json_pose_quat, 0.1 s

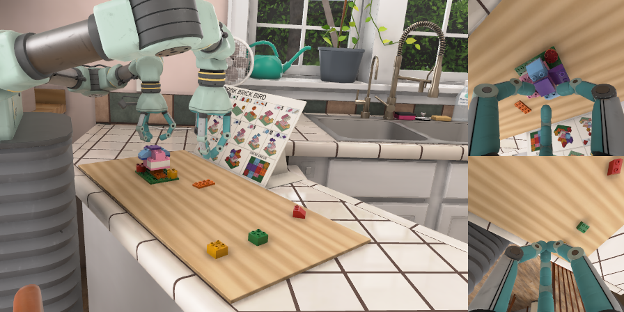R 499 -168 193, -1 0 -100, 29 -96 0, 0, tips 0 -7 146, 5 5 147, -8 4 147. L 454 226 121, 2 -7 -100, -21 98 -7, 38, tips 0 27 132, 24 -13 132, -23 -13 132. Base. Camera 204 -989 442, 38 88 -28, 92 -39 5
{"right": {"position": [0.499, -0.168, 0.193], "rotation": [0.001, -0.989, -0.147, 0.002], "gripper": 0.000, "thumb": [0.000, -0.007, 0.146], "index": [0.005, 0.005, 0.147], "middle": [-0.008, 0.004, 0.147]}, "left": {"position": [0.454, 0.226, 0.121], "rotation": [0.008, -0.105, 0.994, -0.036], "gripper": 0.038, "thumb": [0.000, 0.027, 0.132], "index": [0.024, -0.013, 0.132], "middle": [-0.023, -0.013, 0.132]}, "base": [0.000, 0.000, 0.000]}

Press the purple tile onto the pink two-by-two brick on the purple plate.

{"right": {"thumb": [0.000, -0.004, 0.145], "index": [0.001, 0.002, 0.144], "middle": [-0.002, 0.001, 0.145]}, "left": {"position": [0.454, 0.224, 0.121], "rotation": [0.007, -0.101, 0.994, -0.029], "gripper": 0.026, "thumb": [0.000, 0.023, 0.132], "index": [0.019, -0.011, 0.132], "middle": [-0.019, -0.011, 0.132]}}
